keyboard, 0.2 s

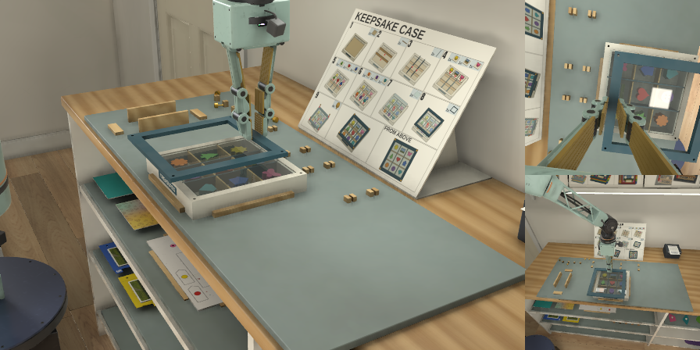R -20 443 1173, 1 100 0, -88 0 -48, 20. Base. Camera 546, 0 43 91, 100 0 0

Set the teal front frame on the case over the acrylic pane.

> d4 f3 s1 x11
